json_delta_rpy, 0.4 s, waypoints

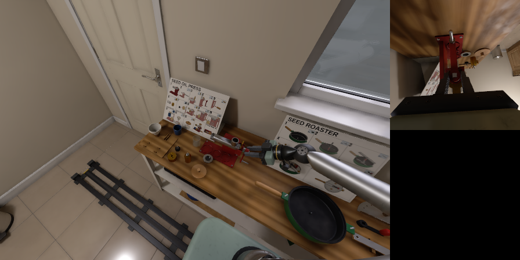R 472 151 975, 1 82 -57, -100 2 0, 27. Base. Head 29 49. Camera 0 189 1587, 57 32 -76, 49 -87 0

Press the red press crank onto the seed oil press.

{"arm": {"position": {"x": 0.0, "y": 4.7, "z": 0.0}, "rotation": {"roll": -0.1, "pitch": 0.1, "yaw": 0.1}, "grip": 0.00}, "base": {"forward": 0.0, "left": -0.6, "turn_left": -0.1}}
